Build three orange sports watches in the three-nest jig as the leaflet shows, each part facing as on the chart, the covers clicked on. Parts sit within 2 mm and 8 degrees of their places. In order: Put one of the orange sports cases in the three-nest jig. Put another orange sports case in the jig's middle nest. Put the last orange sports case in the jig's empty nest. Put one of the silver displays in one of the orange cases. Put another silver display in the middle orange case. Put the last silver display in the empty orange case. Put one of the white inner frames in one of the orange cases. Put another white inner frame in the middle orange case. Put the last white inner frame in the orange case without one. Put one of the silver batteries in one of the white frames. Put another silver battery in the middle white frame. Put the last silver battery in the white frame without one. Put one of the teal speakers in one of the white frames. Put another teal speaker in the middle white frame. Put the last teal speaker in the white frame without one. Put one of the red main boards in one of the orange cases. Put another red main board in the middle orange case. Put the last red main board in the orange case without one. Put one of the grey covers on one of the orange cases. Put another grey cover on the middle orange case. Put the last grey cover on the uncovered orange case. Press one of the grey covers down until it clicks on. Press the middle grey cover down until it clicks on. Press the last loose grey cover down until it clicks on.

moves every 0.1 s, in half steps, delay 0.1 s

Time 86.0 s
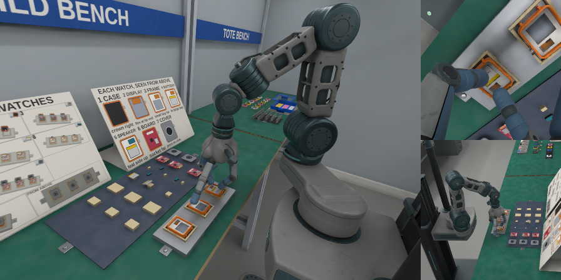C525 R510602386500600500413500549015t500483657i623500639m500517658r376500639e565491392

R417492518
R409498522
R407500521e425522504
R405500521
R407500521
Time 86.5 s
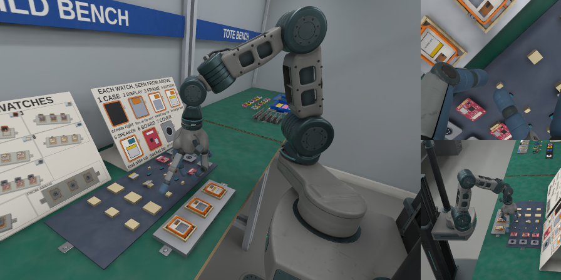C525 R487600391501600500413501549016t500483657i624500638m500518657r376500638e549494392

R404500520
R405500521
R407500521
R405502521
R408504519
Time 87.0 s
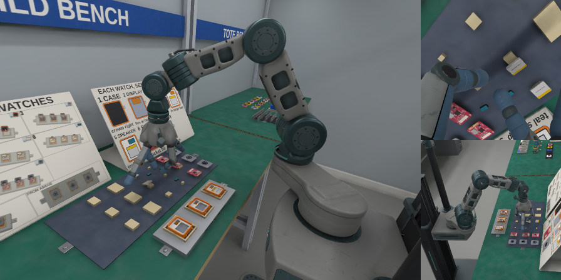C525 R462600397501600500413501549016t500483657i624500638m500518657r376500638e528502393

R419508519
R434510515
R455510509
R475506505
hold
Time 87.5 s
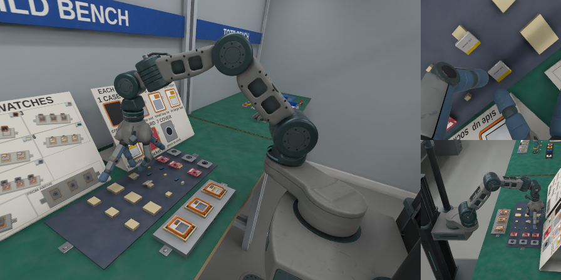C525 R445602401501600500413501549016t500483657i624500638m500518657r376500638e512510394

hold
hold
R497506495
R493512489
R493516487
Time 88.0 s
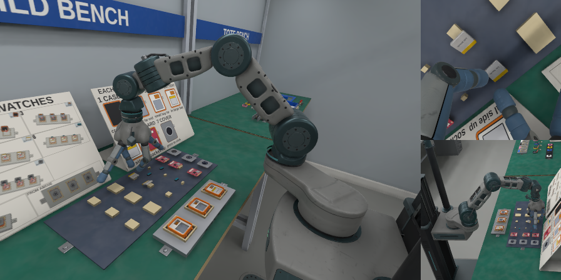C525 R444603401500600500413500549016t500483657i624500638m500518657r376500638e511511393

R495516490
R498514493
R499512497
R500510500
R500508500
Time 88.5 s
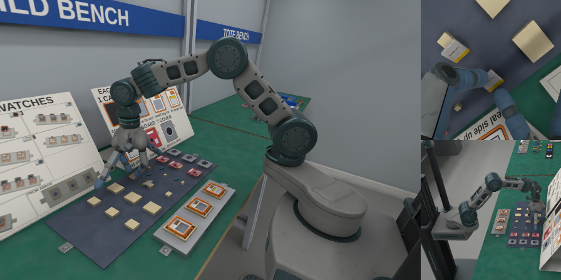C525 R443607399500600500413500549016t500483657i624500638m500518657r376500638e509512392

R500506500
hold
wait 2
Rt500504500m500495500
hold
Rt500504500m500495500
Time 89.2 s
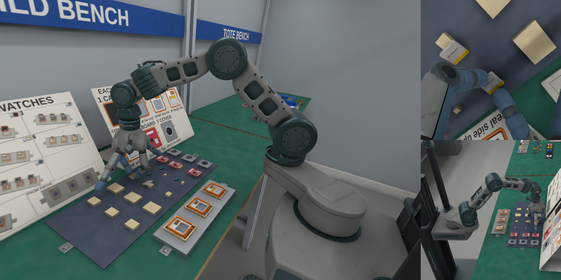C525 R443608399500600500413500549014t500483657i624500638m500517657r376500638e508513393

Rt500505500m500495500
Rm500495500
Rt500505500m500495500
Rt500502499m500497498
Rt500503498i498500502m500496497r502500502
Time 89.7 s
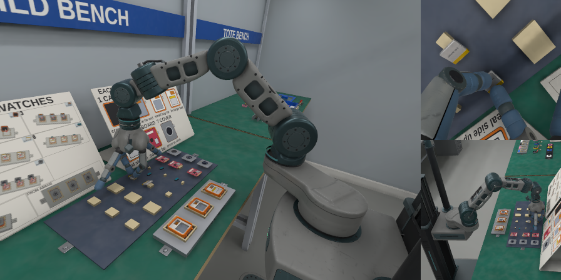C525 R443607399500600500413500549004t500488658i624500638m500512658r376500638e508513392

R500498500i496500503r504500503
R500488500i496500504r504500504
R510476495i496500503r504500503
R527464487i495500504r505500504
R550466476
R572478464i496500503r504500503e567466494
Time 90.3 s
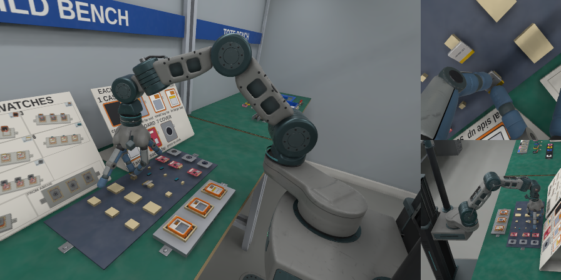C525 R446602397500600500413500549004t500489658i617500644m500512658r383500644e515508391

R585490457
R589496457
R588500454
R588500454
R589498457
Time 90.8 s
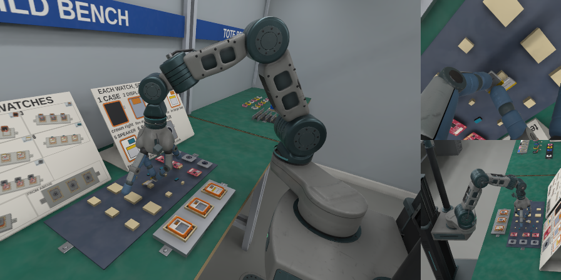C525 R469600385499600501413499549004t500489658i614500646m500512658r386500646e534499389

R589500457
R587502456
R587504456
R582506459
R570508465
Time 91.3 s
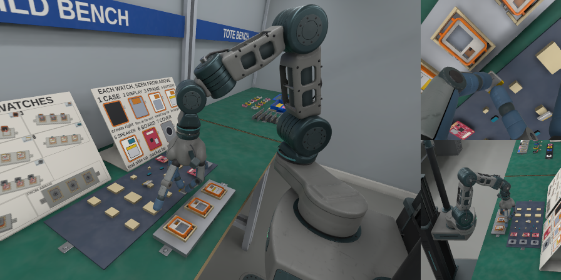C525 R490600375499600501413499549004t500489658i614500646m500512658r386500646e548494387

R550508474
R530506484
R515504492
hold
hold
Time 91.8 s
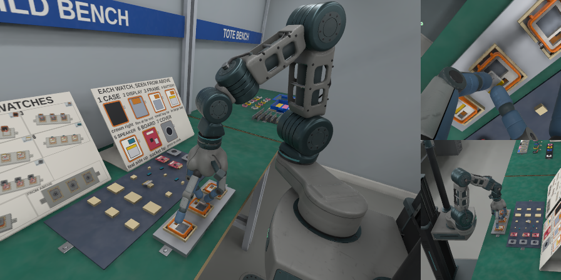C525 R502602369500600500413500549004t500489658i614500646m500512658r386500646e555492387

hold
R497502495
R495506490
R492508487
R493510489
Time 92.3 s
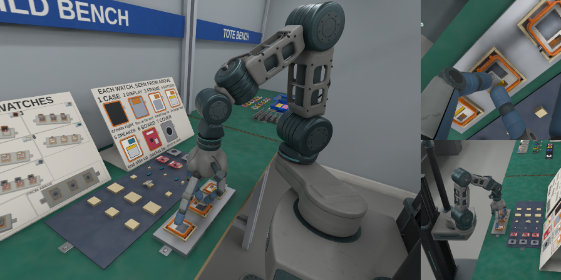C525 R501603368500600500413500549004t500489658i614500646m500512658r386500646e554492387

R497510495
R501510498
R500508500
R500508500
hold
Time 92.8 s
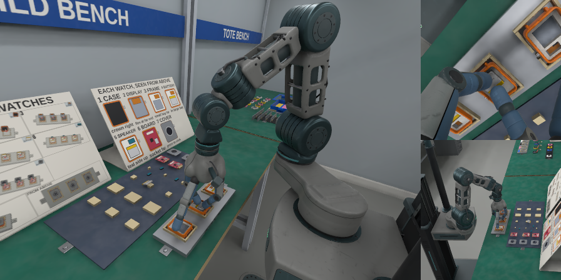C525 R500605366500600500413500549004t500489658i614500646m500512658r386500646e551493386

hold
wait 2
R500498500t500500499i502500498m500498498r498500498
R500494500t500497499i507500495m500502499r493500495
R498492499t500494500i509500492m500505500r491500492
R495484503
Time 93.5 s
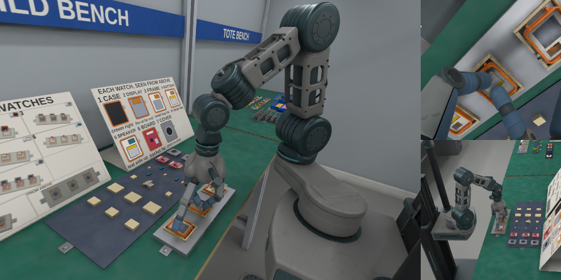C525 R500605366500600500413500549005t500488657i617500644m500512657r383500644e551493386

R489476507
R468476521500502500500m500502500
R445482535i501500499r499500499
R429492545500502500500
R426498548500504500500
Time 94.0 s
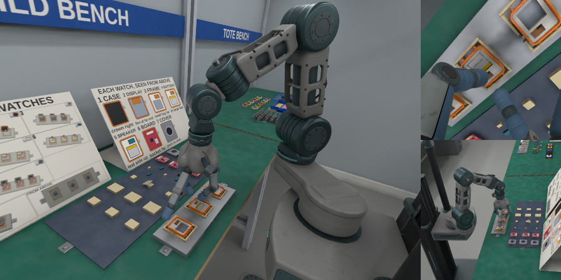C525 R494600371500600500413500549016t500482658i624500639m500517657r376500639e550493387

R426500548
R426500548502502501500e451522508
R426502548502504501500e446528510
R428506549
R434510542499504502500
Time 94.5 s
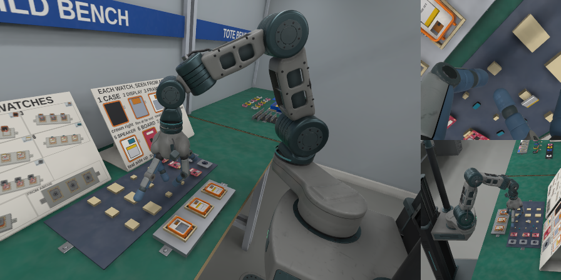C525 R474600383501600500414501552016t500482658i624500638m500517657r376500638e536498389

R445512535
R463508524501502503500
R479506512
R492504506
hold
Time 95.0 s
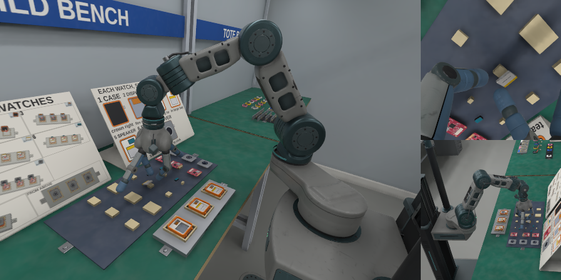C525 R462602391500600500416500553016t500482658i624500638m500517657r376500638e525503391

hold
R501498498
hold
hold
R504504493
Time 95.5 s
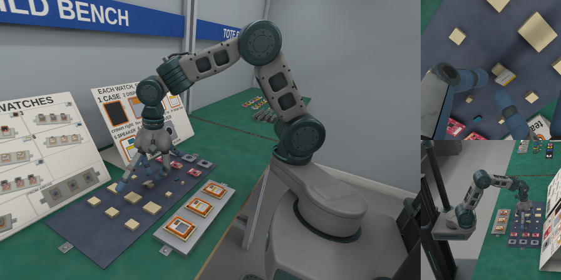C525 R462602392500600500416500554016t500482658i624500638m500517657r376500638e525503391

R507508485
R510508482
R509508484
R507510485
R506514487
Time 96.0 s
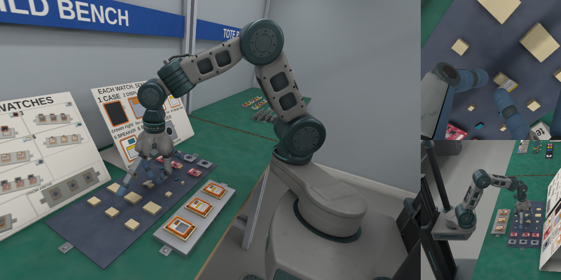C525 R463604388500600500416500554016t500482658i624500638m500517657r376500638e526503390

R504514493
R501512496
R500510500
R500508500
R494504505
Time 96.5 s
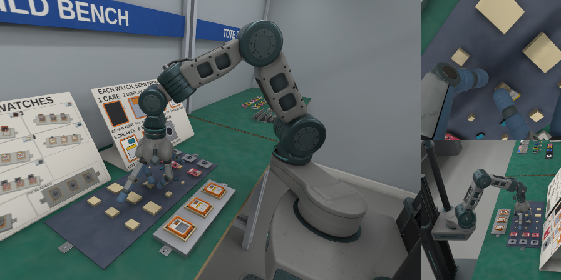C525 R464607387500600500416500554016t500482658i624500638m500517657r376500638e525503389

R489502507
R487500508
R487500508
R487500508
R487498508
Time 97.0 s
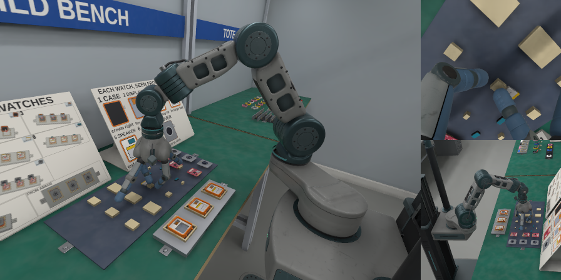C525 R461608389500600500416500554016t500482658i624500638m500517657r376500638e522505390

R489488509
R493480510
R488480517
R481488528
R481496526
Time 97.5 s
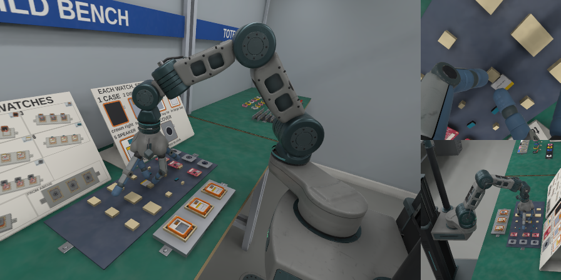C525 R459605391500600500416500554016t500482658i624500638m500517657r376500638e522504391

R488498517
R494498506
hold
hold
hold
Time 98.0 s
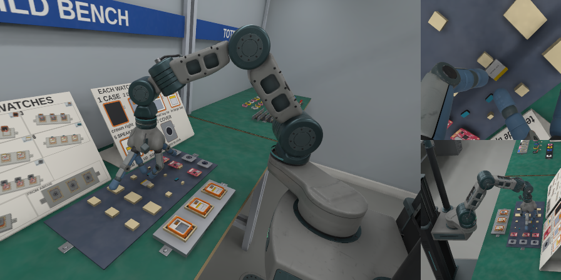C525 R456604395500600500416500554016t500482658i624500638m500517657r376500638e520506392

Rt500505500m500495500
hold
Rt500505500m500495500
Rt500506500m500495500
Rt500505500m500495500
Rt500506500m500495500
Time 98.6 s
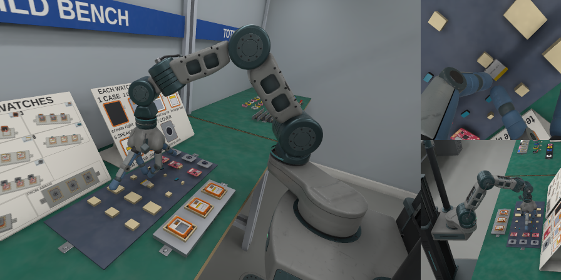C525 R456604395500600500416500554000t500491658i624500638m500510658r376500638e520506392

R500500500500498500500t500502499m500498499
R500498500500492500500t500503498i498500501m500496498r502500501
R499498502500486500500t500503498i497500502m500495498r503500502
Ri496500504r504500504
R500500500t500503499i496500503r504500503
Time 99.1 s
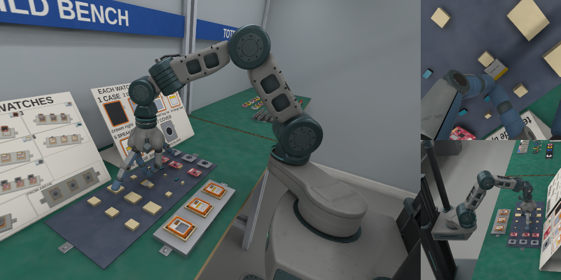C525 R456604395500600500412500548000t500493657i622500640m500509658r378500640e520506392

Ri496500504r504500504
Ri496500503r504500503
hold
R499502497t500504498i498500502m500494497
R496508492i497500502r503500502
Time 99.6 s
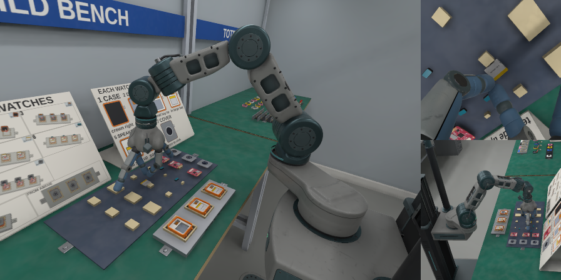C525 R456604395500600500412500548000t500493658i616500645m500508658r384500645e520506392

R493514487i496500503m500495497r503500503
R495516490i498500501r503500503
R496516492i498500501
R499514497t500503498r498500498
R500512500i499500501m500496497r496500497
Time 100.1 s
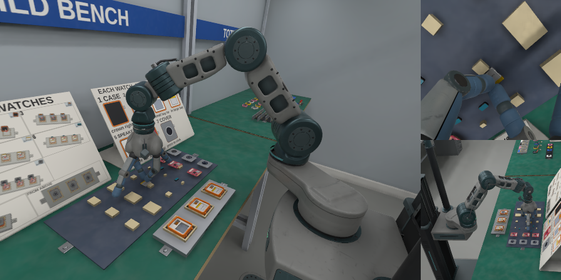C525 R454608393500600500412500548000t500493658i612500647m500508658r387500648e518507391

R500510500
R497506503
R491502510
R489502515t500504498m500493497r499500499
R486502517t500507496i498500501m500488494r501500500
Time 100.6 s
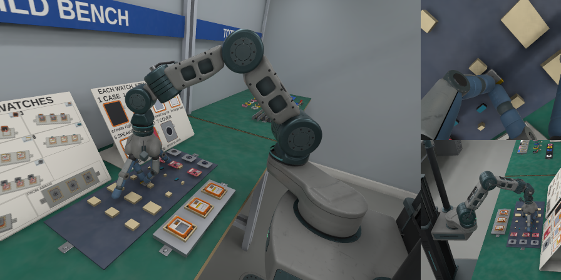C525 R453609394500600500412500548000t500493657i612500648m500509657r383500645e516508391

R489496513t500509495i496500503m500486492r503500502
R496486507i494500504r506500505
R501478503t500509495i493500504m500486492r507500505
R503476505i496500502r507500505
R504482508i496500502
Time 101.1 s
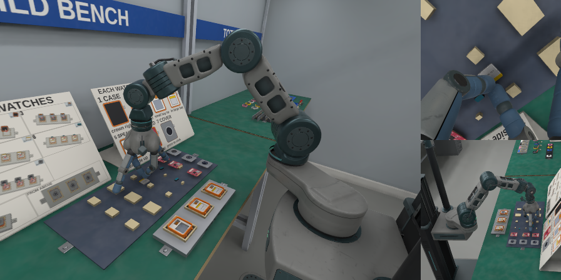C525 R452606397500600500412500548000t500494657i604500653m500508657r391500650e516508392

R507490511i495500502r504500502
R508496509i495500502r502500501
Ri495500502r502500501
Rt500503499i494500503m500495498r506500503
Rt500502499i502500499m500496498r502500501
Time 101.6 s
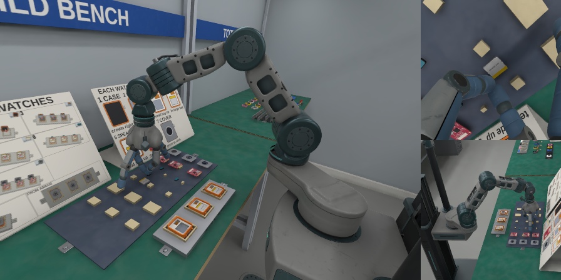C525 R453604399500600500412500548000t500494657i598500655m500508657r395500652e518507393

Ri508500496m500496498r499500499
Ri510500495m500496498r496500497
R503500499t500499499i511500494m500499498r492500495
R503500497500502500500t500493500i513500491m500505500r487500491
R503500497500506500500t500490500i514500490m500508500r483500488
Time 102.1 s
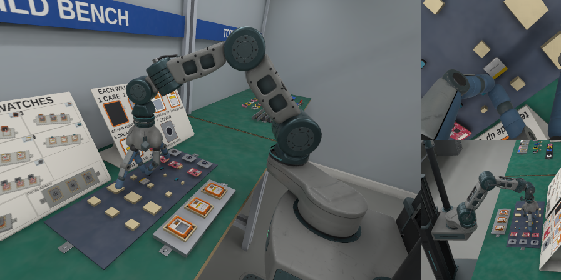C525 R453604398500600500412500548000t500492657i608500650m500509657r391500650e518507393

R503500497500510500500i512500490m500508501r487500490
R503500497i508500494
Rt500499500i505500496m500502500
hold
Rt500501500i501500499
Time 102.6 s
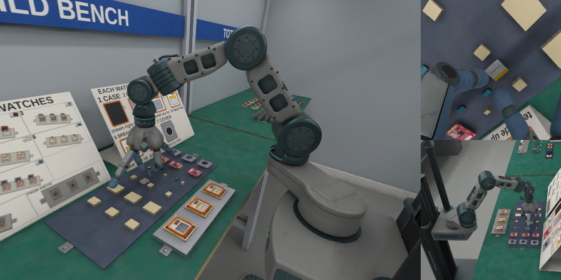C525 R454604398500600500415500552015t500483657i624500638m500517657r377500639e518506393

Rm500499500
R497502497
R494508492
R493514489
R495516490e492512498
R496514492e496512499
